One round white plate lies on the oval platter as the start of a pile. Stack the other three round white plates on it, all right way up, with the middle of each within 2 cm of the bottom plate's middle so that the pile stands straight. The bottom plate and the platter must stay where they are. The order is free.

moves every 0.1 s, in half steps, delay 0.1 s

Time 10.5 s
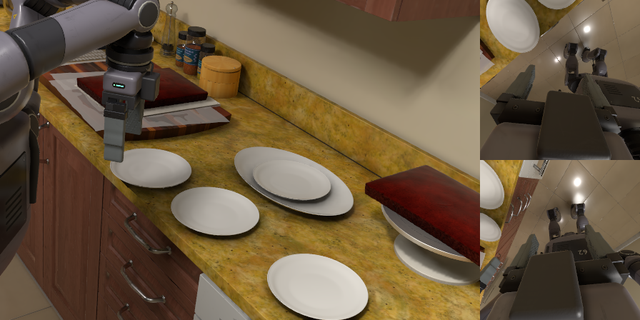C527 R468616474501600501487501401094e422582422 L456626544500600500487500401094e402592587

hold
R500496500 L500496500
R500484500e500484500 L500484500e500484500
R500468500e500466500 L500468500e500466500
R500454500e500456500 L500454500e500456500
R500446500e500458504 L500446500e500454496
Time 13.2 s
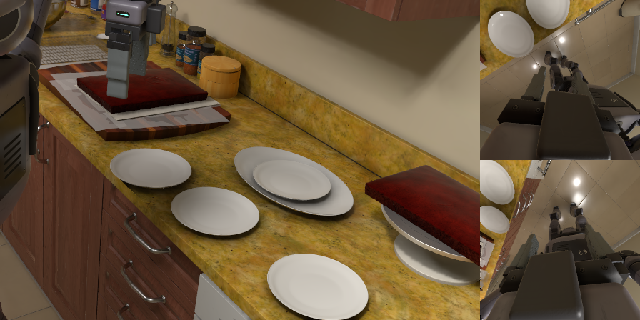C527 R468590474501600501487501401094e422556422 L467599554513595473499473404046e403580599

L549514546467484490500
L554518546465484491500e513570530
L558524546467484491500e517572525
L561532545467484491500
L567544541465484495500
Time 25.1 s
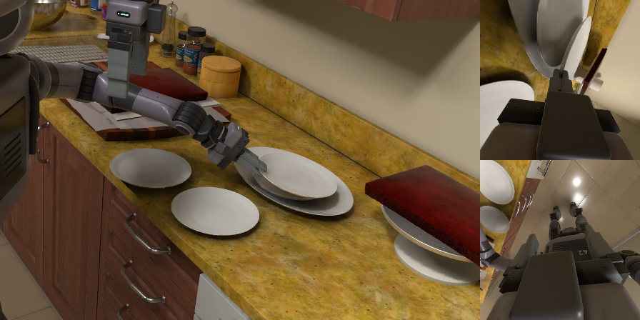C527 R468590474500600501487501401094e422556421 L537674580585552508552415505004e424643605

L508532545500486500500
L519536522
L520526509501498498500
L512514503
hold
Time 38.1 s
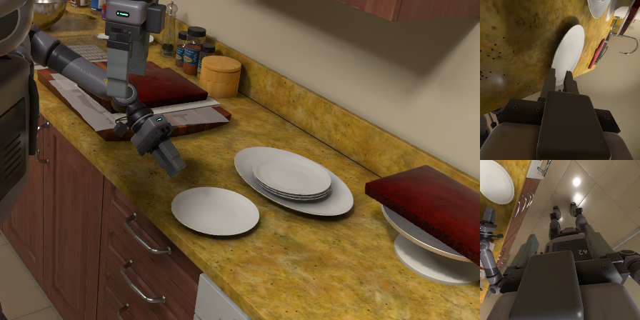C527 R468590474500600501487501401094e422556422 L487679571568555451544416467019e383623609

hold
hold
L506516496
L510532492
L515542487
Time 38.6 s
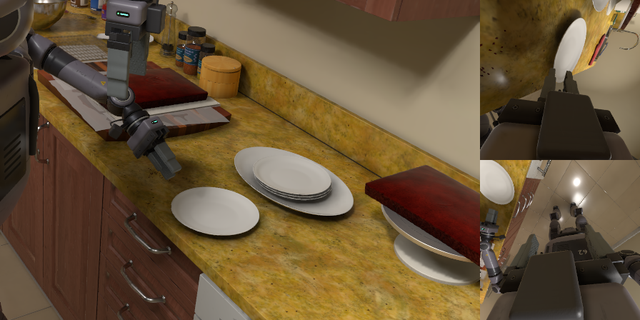C527 R468590474501600501487501401094e422556422 L486680570567553449543415468019e383624608

L516542485500502500500
L519530482
L523516482
L523506482
L522502481
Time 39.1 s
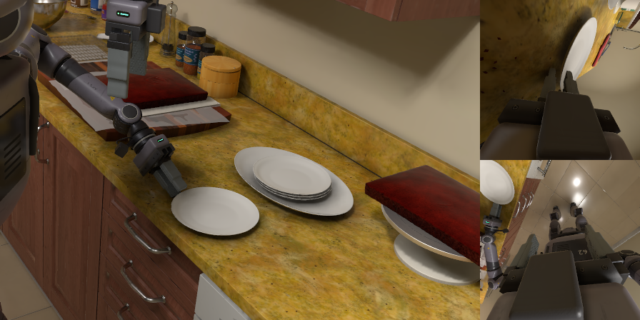C527 R468590474501600501487501401094e422556422 L491689565567553448542415467019e392627610

L518500484
L517500488
L510500493
L504500495498500499481
hold
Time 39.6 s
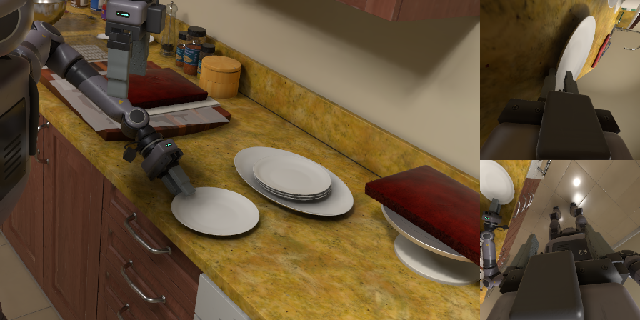C527 R468590474501600501487501401094e422556422 L495689562567554448542416467019e398626611

hold
hold
hold
L500500500
L501492503
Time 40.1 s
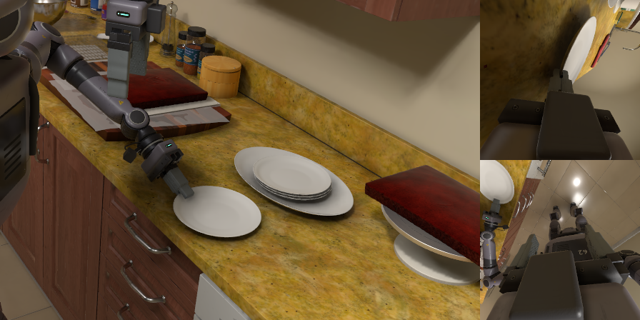C527 R468590474501600501487501401094e422556422 L496689562567553448542415468004e398626611

L505476504
L506460505
L506452507
L508448506
L508450506
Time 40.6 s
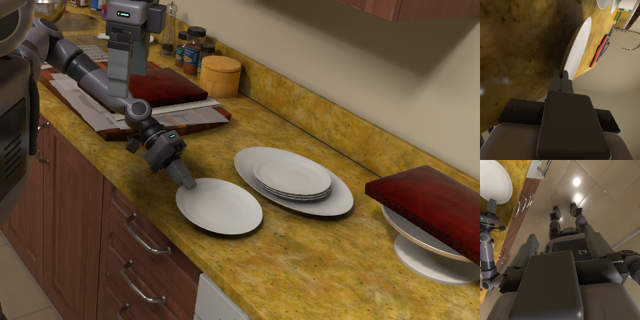C527 R468590474500600501487501401094e422556422 L497682563566554448543416467004e397623611

L505464502
L502480501
L501492498499500497500
hold
hold
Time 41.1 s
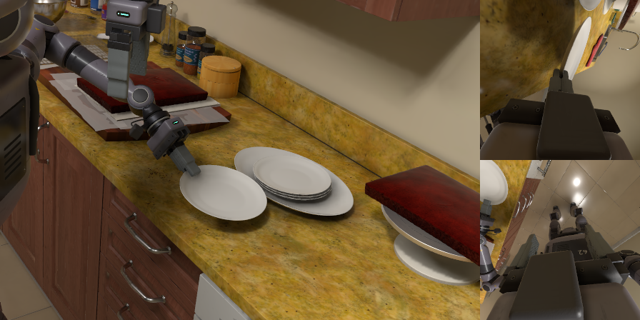C527 R468590474500600501487501401094e422556422 L498675564567554448543416467004e396622611

L519494517497492497500
L540488538497482497500
L563484559499472497500
L578484575499468497500
L586484583498464495500
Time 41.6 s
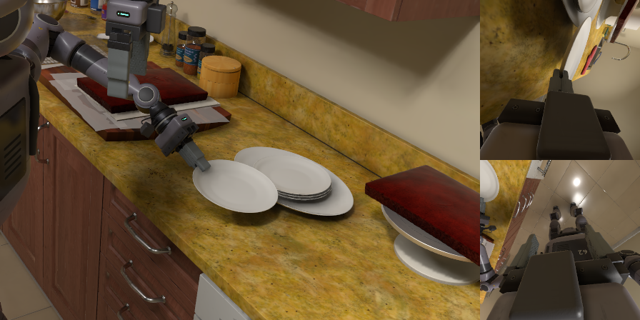C527 R468590474501600501487501401094e422556422 L505674571572554457546416473004e399621611

L587484583498464495500
L586488583500464496500
L583492579500464496500
L570508558499472497500
L555522534498484499500
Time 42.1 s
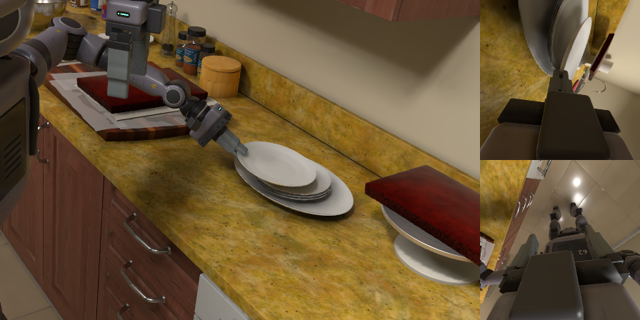C527 R468590474501600501487501401094e422556422 L528672594583553483552415489004e413622610

L537528515500494500500
L524528504
L512516499
L504504500
hold
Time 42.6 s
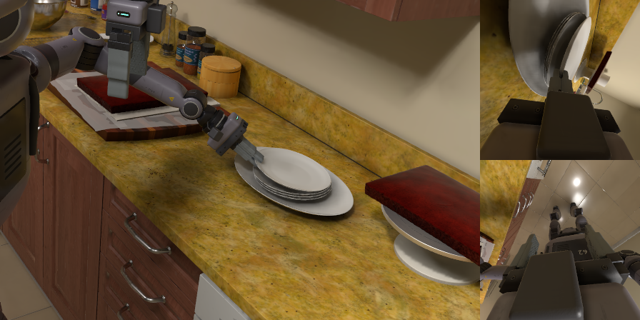C527 R468590474501600501487501401094e422556422 L537678598583554489553416493004e423625608

hold
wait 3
L499496497
hold
L500496500
hold
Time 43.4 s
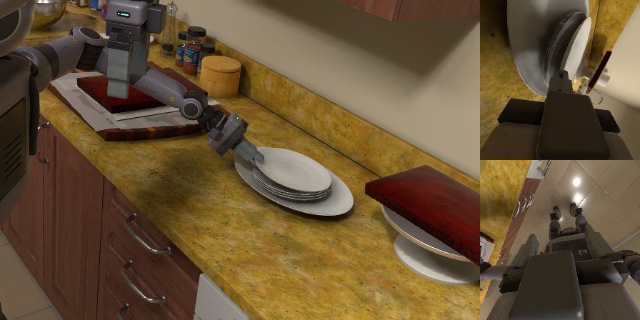C527 R468590474500600501487501401094e422556422 L537678598584554489553416493004e423625608

hold
L505500504501498498500
L509502509502498501516
L508502506
hold
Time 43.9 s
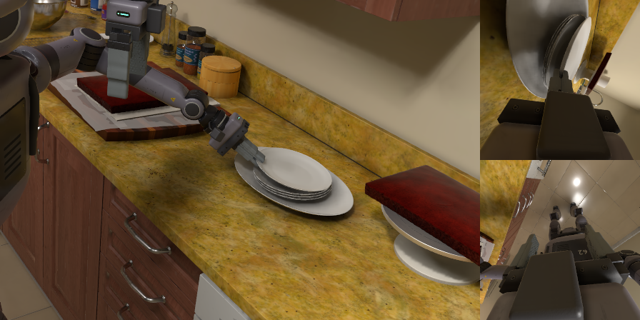C527 R468590474501600501487501401094e422556422 L538678599583554490554416493004e424625608

hold
L499500502502500501500
L499500502501500507500
L502500501502500516500
L502500501504500526500
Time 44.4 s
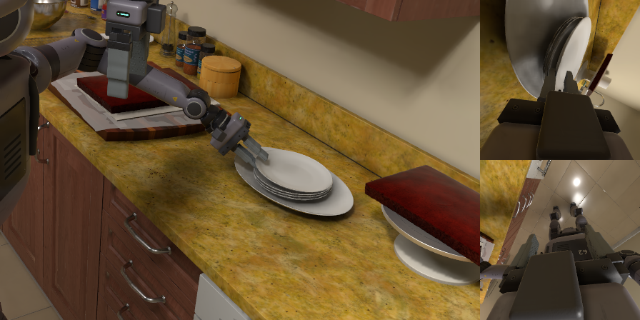C527 R468590474501600501487501401094e422556422 L539679600582556490556417492020e425625608

L500500500505500533500
L500500500506500536500
L498500499506500536500
L493500501505500533500
L486494502505500528504
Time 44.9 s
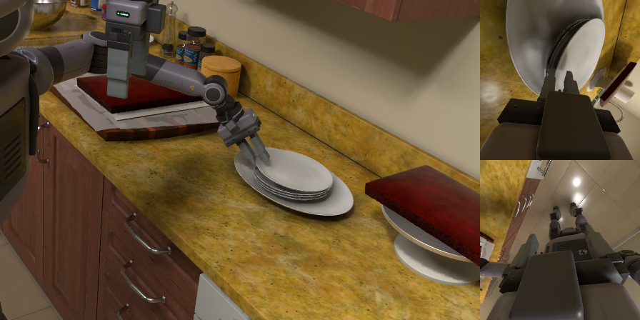C527 R468590474501600501487501401094e422556422 L538679600563578492577437489020e433625605

L472470505501500512500
L455442506499500497540
L445422510499498493540
L448416507500500496540
L460430506500500500540
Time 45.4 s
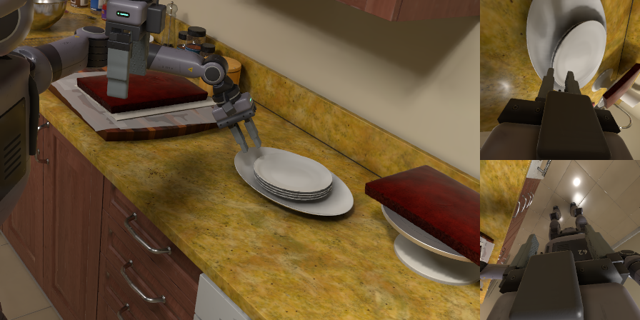C527 R467590474501600501487501401094e422556422 L530668601555583494582444489040e427622607

L472450503499500502533
L486474502
L496492500500500500500
hold
hold
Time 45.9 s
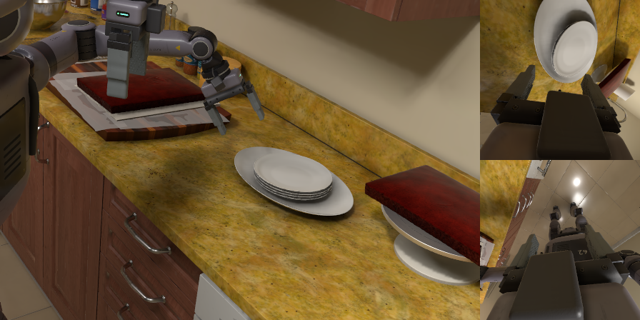C527 R468590474501600501487501401094e422556422 L523657602556583494582444489093e421621609

hold
hold
hold
hold
L500502500
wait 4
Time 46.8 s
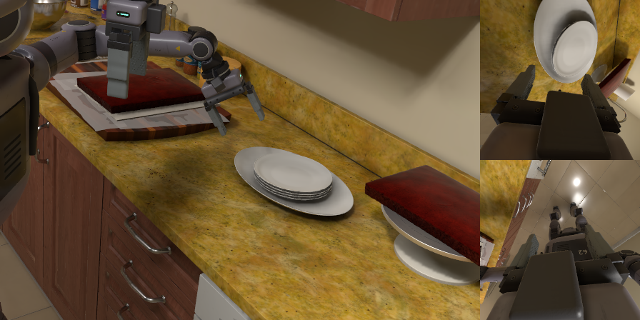C527 R468590474501600501487501401094e422556422 L523657602556583494582444489093e421621609

hold
hold
hold
hold
hold
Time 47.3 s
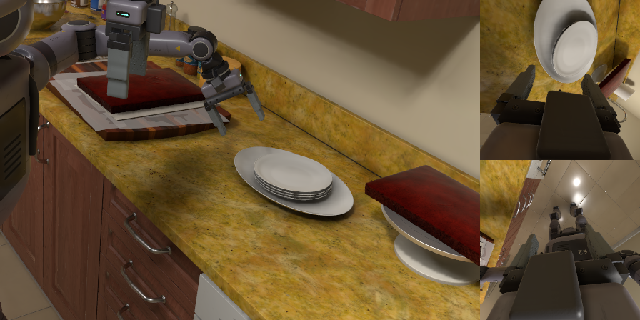C527 R468590474501600501487501401094e422556422 L523657602556583494582444489093e421621609

done
